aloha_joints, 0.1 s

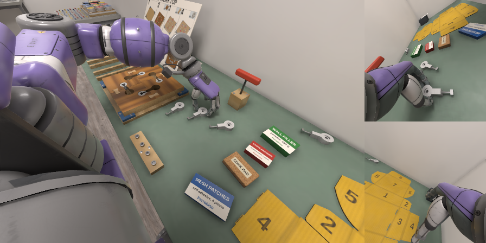R joints 118 117 -38 127 107 -93 26, 277 -417 283, 0 0 -100, 99 -17 0, 96, tips 15 -12 123, 21 106 124, 4 106 125, -13 107 122. L joints 124 85 -102 110 114 -53 -49, 438 309 20, 0 0 -100, -46 89 0, 30, tips 15 -22 125, 24 -66 126, 6 -66 126, -10 -41 65. Torso joints 353. Base. Head 53 49. Camera 155 62 379, 39 52 -76, 80 -60 0
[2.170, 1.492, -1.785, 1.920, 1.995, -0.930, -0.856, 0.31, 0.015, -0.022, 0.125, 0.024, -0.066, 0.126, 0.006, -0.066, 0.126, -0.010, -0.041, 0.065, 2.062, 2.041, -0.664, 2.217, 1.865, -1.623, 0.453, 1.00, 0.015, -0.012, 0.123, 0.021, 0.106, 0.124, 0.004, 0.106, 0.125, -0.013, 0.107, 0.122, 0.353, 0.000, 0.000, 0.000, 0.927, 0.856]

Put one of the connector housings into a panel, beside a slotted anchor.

[2.170, 1.492, -1.785, 1.920, 1.995, -0.930, -0.856, 0.14, 0.016, -0.032, 0.123, 0.023, -0.061, 0.125, 0.006, -0.061, 0.125, -0.010, -0.041, 0.063, 2.062, 2.041, -0.664, 2.217, 1.865, -1.623, 0.453, 1.00, 0.015, -0.012, 0.123, 0.021, 0.106, 0.124, 0.004, 0.106, 0.125, -0.013, 0.107, 0.122, 0.353, 0.000, 0.000, 0.000, 0.925, 0.856]
